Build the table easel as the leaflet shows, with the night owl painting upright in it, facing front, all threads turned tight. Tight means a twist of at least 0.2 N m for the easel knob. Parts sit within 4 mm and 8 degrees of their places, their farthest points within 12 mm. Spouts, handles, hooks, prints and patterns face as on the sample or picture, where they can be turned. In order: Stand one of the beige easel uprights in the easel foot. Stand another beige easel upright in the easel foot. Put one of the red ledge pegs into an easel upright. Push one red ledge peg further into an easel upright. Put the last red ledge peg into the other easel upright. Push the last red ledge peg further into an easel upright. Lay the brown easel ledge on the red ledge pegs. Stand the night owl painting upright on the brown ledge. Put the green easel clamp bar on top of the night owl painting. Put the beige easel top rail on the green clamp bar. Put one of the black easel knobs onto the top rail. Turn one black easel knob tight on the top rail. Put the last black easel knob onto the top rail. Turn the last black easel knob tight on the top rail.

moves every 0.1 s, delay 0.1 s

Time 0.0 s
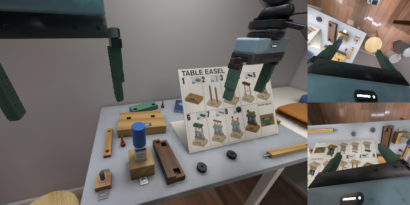C527 R556536329500600500408500460110e612497278 L470524290499600500408499460110e415500246

hold
L495501504
L488502511
L477504521
L466505532
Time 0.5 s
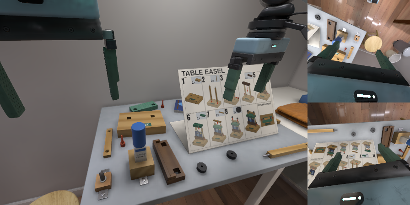C527 R556536329500600500408500460110e612497278 L467524293499600500408499460110e414501247

L457507539502497500500
L452507541505494499500e491509502
L450505538509490499500e486506496
L448503533514485500500e479504490
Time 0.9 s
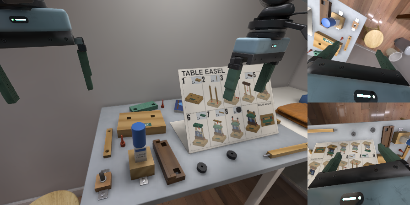C527 R556536329500600500408500460110e612497278 L448527310501600504411502454110e411505249

L452498521519482502500
L458492506523481505500
L467483489525484508500
L476476475527487510500e462499459
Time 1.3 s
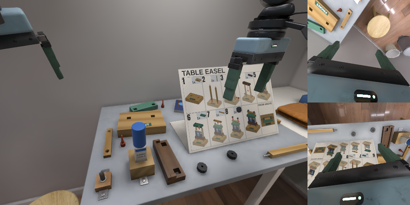C527 R556536329500600500408500460110e612497278 L429525316492595531425515436110e400506241

L481469469528491512500e466505463
L482464468527495514500e472507467
L479459473527499515500e476510471
L475455481528502515500e476516474
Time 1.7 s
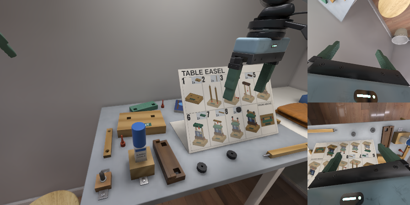C527 R556536329500600500408500460110e612497278 L420511304471571565428529437110e385507225

L469454492527504514500e477523480
L463452502526506514500e479527484
L458453511525508513500
L455455519523509512500
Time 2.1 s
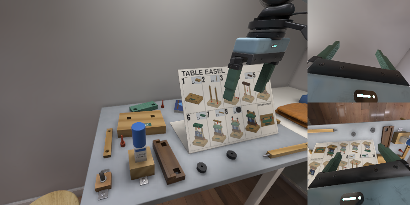C527 R556536329500600500408500460110e612497278 L406491301467533588417535456110e375516215

L454459525519508509500
L453463530515506507500
L454468532510504505500e502501508
L455472533e507494513
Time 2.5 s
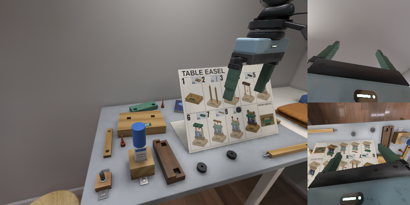C527 R556536329500600500408500460110e612497278 L386474312474505596409533474110e371524212

L463478528502501501500
L475486521
L486493512
L495498505
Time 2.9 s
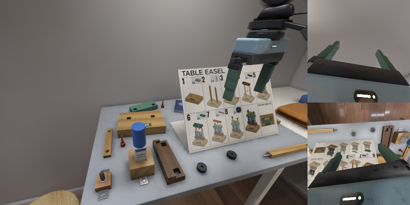C527 R555536329500600500408500460110e612497278 L373465322475502597408533476110e374522217

hold
L500500501
hold
hold
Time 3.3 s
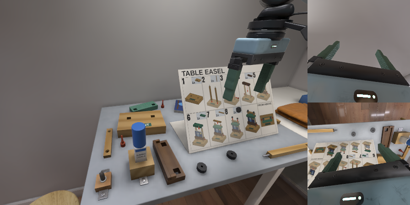C527 R555536329500600500408500460110e612497278 L372465323475502597409533476110e374521218

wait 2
R498502499498499502500
R494506498495496506500
R489510496491493512500e508518511
R486513495488490519500e513528515
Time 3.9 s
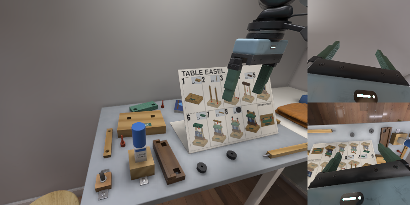C527 R554537328496600497409495458110e613498279 L372465323475502597409533476110e374521219

R485513494485489524500e516536516
R486510493484489529500e517541515
R490505493485489532500e519545511
R496500496486492534500e520547506
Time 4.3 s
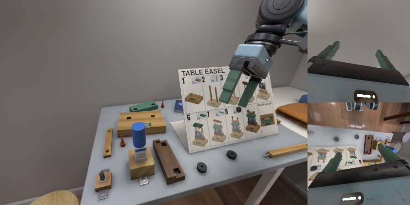C527 R548542325465590474425457450110e619512286 L372465323475502597409533476110e375521219

R502497499488495534500e519546501
R507495501491498531500
R511494503494500526500
R511494503496501521500
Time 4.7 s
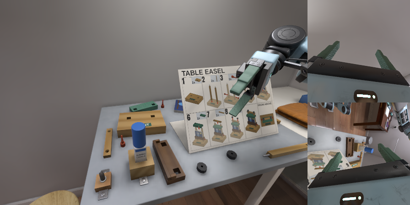C527 R549542325431558457460420455110e627531286 L372465323475502597409533476110e374521218

R509496503497501514500
R505498502498501507500
hold
hold
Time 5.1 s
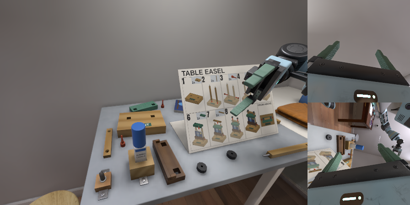C527 R553540326419539456479411460110e630538284 L372465323475502597409533476110e374521219

R504507495499501497460
R511515491498503494460
R522526487495505488460
R531536486492507482460
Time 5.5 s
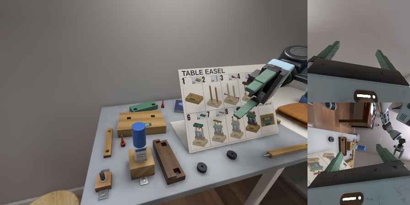C527 R555543324420541457475411462093e632542282 L372465323475502597409533476110e375521219

R538540490489508477462
R542540494488506474500
R541539495488503473500
R537536495488501475500
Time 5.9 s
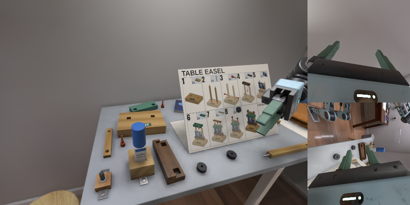C527 R570559319431559457445419479040e636552276 L372465323475502597409533476110e374521219

R527527495491499480500
R517517496495498487500
R508509497498499493500
R502503499
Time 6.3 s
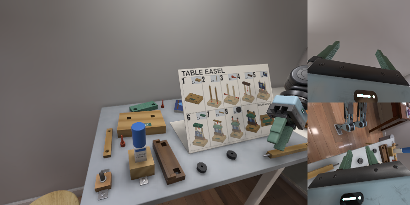C527 R582571317450569449424436489040e636553276 L372465323475502597409533476110e374521219

hold
hold
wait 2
R500497500e501495500 L501497499
R500493500e500490500 L501492499e502498506
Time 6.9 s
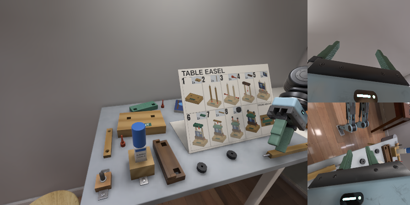C527 R583572317451570448422438489040e636553276 L372465323475502597409533476110e374521219

R500488500e500486500 L501487499e503497510
R500484500e500483499 L500484500e504493509
R501480500e500478499 L499479499e504486507
R501477499e500475499 L500476499e506483507
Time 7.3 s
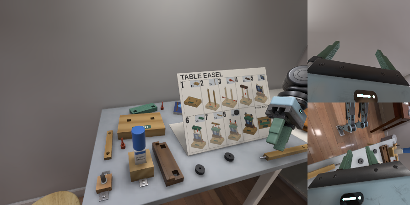C527 R582572318451570448422438489040e635552277 L372464324475502597409533476110e375524223

R500473500e500473500 L500473499e507480508
R500473500e500474500 L500473500e508480508
R500475500e500476500 L500476500e506481505
R500480500e500478499 L500480500e504483503
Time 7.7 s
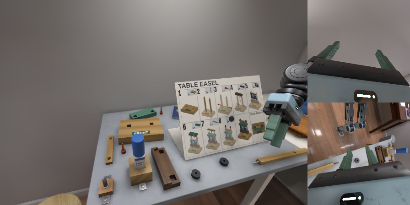C527 R581570320451570448422438489040e634550279 L371462326475502597409533476110e377525228

R500480500e500478499 L500480500501500500500e504483502
R500481500e500478499 L500480500e504483502
R500481500e500478499 L500481500e504483502
R500481500e500478499 L500481500e504483502
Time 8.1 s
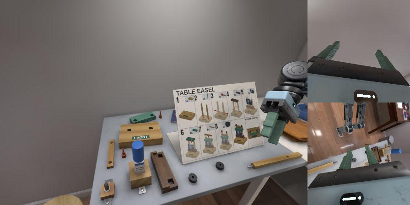C527 R580569322451570448422438489040e634549281 L370462328476501597408533477110e378526232

R500480500501500501500e500477499 L500480499e504482502
R500479500e500474498 L501479499e504480502
R499477500e500471498 L501476499e505478501
R500479500e500472499 L500478500e505479501
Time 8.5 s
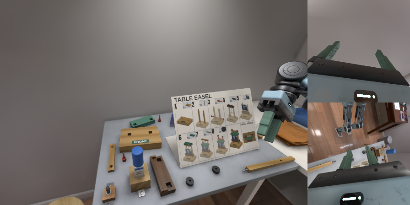C527 R579570325451570449423437488040e633548282 L369462330476501597408533477110e379527235

R500481500e500473498 L499480499e504481500
R500481500e500472498 L501480499e504481500
R500479500e500470498 L501479499e505480500
R500478500e500468498 L501478499e505479499
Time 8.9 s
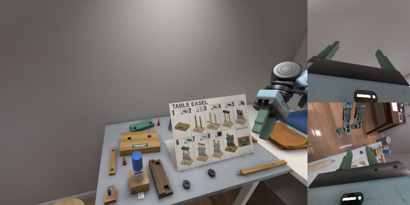C527 R578571328451570449423437488040e631545285 L368462332476501597408533477110e379527238

R500477499e499464497 L500477499e506477499
R500478499e499463496 L500478499e506478498
R500481500e499467497 L500481500e506481498
R500480500e498464497 L500480500501500500500e507480498
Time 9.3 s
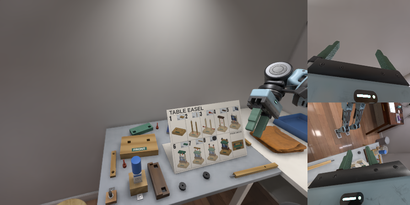C527 R576572332451570449423437488040e629541288 L366463336476501597408533477110e380528242

R500478500e496458497 L500478500e509477497
R500480500e495456497 L499482501e511477497
R500485501e493458498 L499487502499500500500e512479496
R500490501e492465500 L498493504e511483496
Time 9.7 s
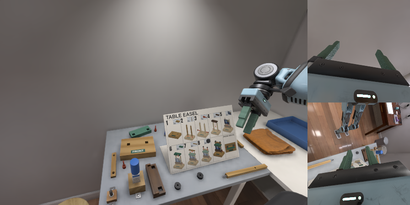C527 R572574339451570449423437488040e624536294 L363466344476500597408533477110e381531248

R499495501499500499500e494478501 L498498505499500500500e509490500
R499500501 L497506506498499499500e506499504
R500501501499500500500 L498506505
hold
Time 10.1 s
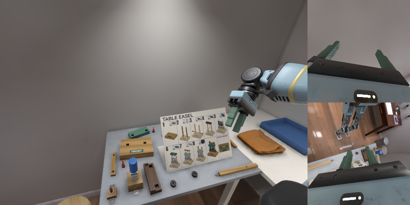C527 R569579346452570448422438489040e618532302 L359472353475502597409533476110e382533255

hold
hold
hold
B500499501
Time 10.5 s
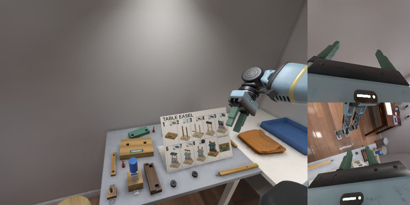C527 R570578346451570447423438489040e618532301 L359472353475502597409533476110e382533255

B501496502
B502492504
B503488505
B504485507
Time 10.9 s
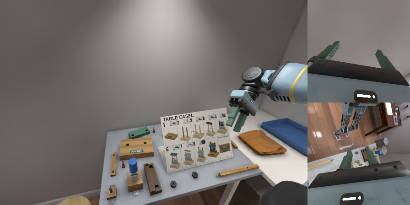C527 R570578346451570448423438489040e619532301 L359472352475502597409533476110e382533255

B505482509
B506479510
B507476511
B508473513
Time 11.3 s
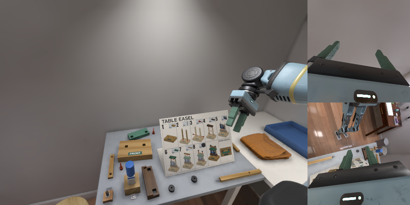C527 R570578346451570448423438489040e619532301 L359472352475502597409533476110e382533255

B508471514
B509468515
B509466516
B510465517
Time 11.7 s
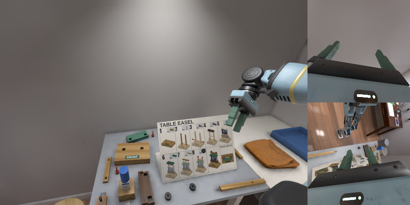C527 R570578346451570448423438489040e619532301 L359472352475502597409533476110e382533255

B510464518
B511462519
B511461519
B511461518
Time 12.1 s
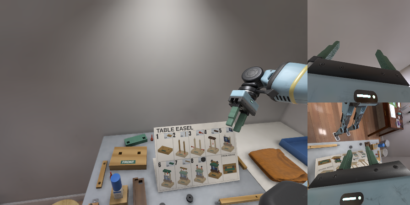C527 R570578346451570448423438489040e619532301 L359471352475502597409533476110e382533255

B511461518
B511461519
B511462519
B511463518
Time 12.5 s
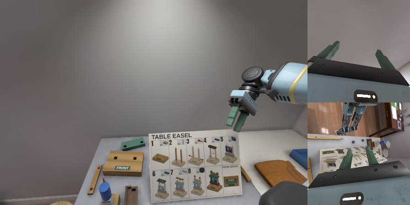C527 R570578346451570448423438489040e619532301 L359471352475502597409533476110e382533255

B510464517
B510465517
B509467516
B509469515
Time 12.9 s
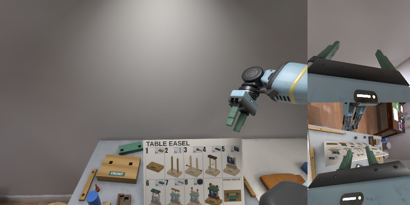C527 R570578346451570447423438489040e618532301 L359471352475502597409533476110e382533254

B508471514
B507474513
B506476511
B506479510
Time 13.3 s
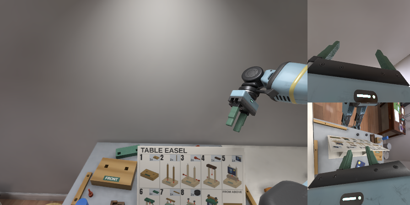C527 R570578346451570447423438489040e618532301 L359471352475502597409533476110e382533254

B505483508
B504486507
B503489505
B502493504
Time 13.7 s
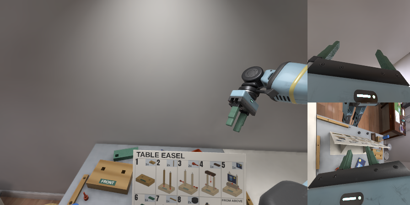C527 R570578346451570447423438489040e618532301 L359471352475502597409533476110e382533254

B501497502
hold
hold
hold
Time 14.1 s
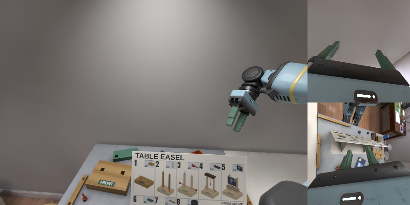C527 R570578346451570448423438489040e618532301 L359471352475502597409533476110e382533254

hold
hold
Re498496501
Re496490500
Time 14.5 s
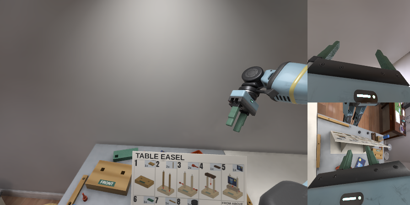C527 R570578346451570448423438489040e618532301 L359471352475502597409533476110e382533254

Re493483500
Re491480500
Re490480501
Re489483503
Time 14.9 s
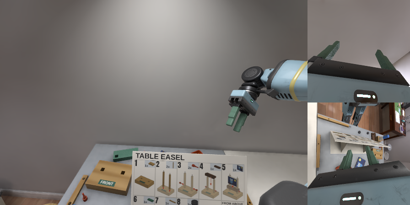C527 R570578346451570448423438488040e616526301 L359471352475502597409533476110e382533254

hold
Re496494500
hold
hold
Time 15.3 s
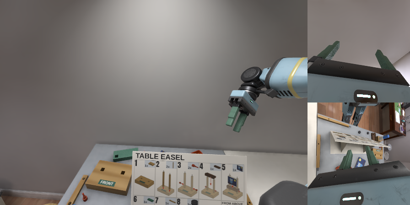C527 R570578346451570447423438489040e613521301 L359471352475502597409533476110e382533254

hold
R507498495501502500500e512507491
R513497490501503499500e523516482
R518502489502504499500e528525479
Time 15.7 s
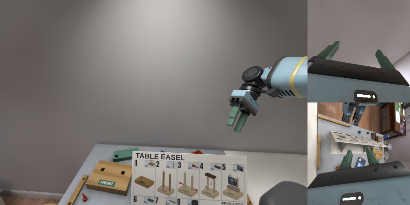C527 R571578345451570448422438489040e615521299 L359471352475502597409533476110e382533254

R520509490503505498500e527530479
R520513491503506498500
R521521492502507497500
R524536495501508494500
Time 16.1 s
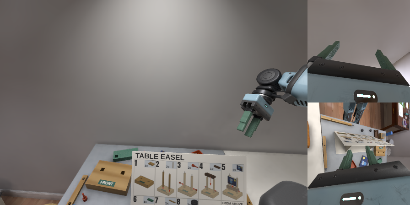C527 R579581340449573455420440493040e626533291 L359472352475502597409533476110e382533255

R527552496498508492500
R527560497496507490500
R524562499494505489500
R519559501493502488500
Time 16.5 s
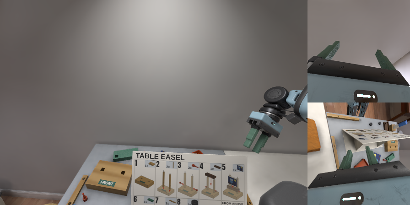C527 R590601338452578459414449503040e629537287 L359471352475502597409533476110e382533255

R516555501492501488500
R515552501491501488500
R513552500490500487500e486573509
R510553501489499485500e476560516
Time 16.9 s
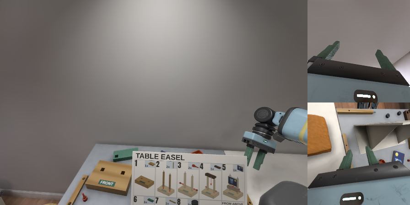C527 R597625338464579450407465511040e628563291 L359471352475502597409533476110e382533254

R507555502487497482500e466552523
R504552501487496482500e462542526
R502539501489496485500e468524524
R502523501493497490500e479510517
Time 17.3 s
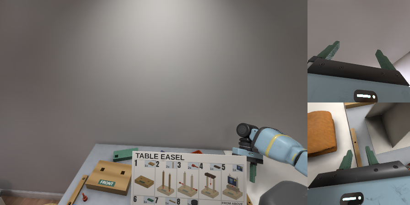C527 R600649338485574435401490512040e615586300 L359471352475502597409533476110e382533254

Re490503508
hold
hold
hold
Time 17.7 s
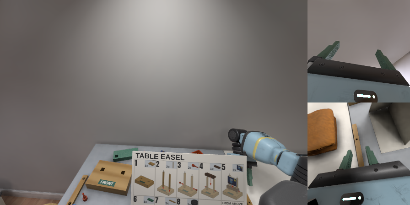C527 R601654338493571430401500510040e609589305 L359471352475502597409533476110e382533255

R499501501
hold
R500500500
hold
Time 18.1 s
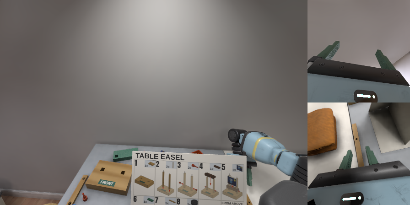C527 R601655338493571430400500510040e609589305 L359472353475502597409533476110e382533255

R500501499
R500506498
R501511496499499500500e499500501
R501516493e500501501
R501516491e501503498
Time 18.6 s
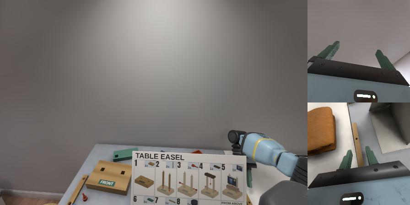C527 R601657337493570429400500509040e609589305 L359471352475502597409533476110e382533255

R500514490
R499510491
R499508492
R499504495
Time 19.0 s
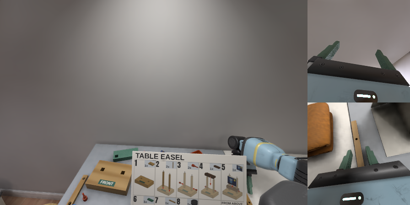C527 R601663333493570429400500509040e610591303 L359471352475502597409533476110e382533255

R500502498
hold
hold
R500500500500500500460
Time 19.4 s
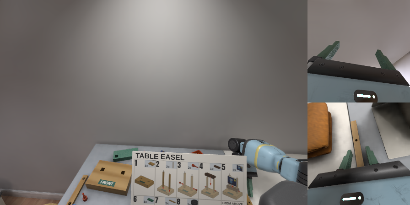C527 R601664332493570429400500509040e610591302 L359471352475502597409533476110e382533255

hold
hold
hold
hold
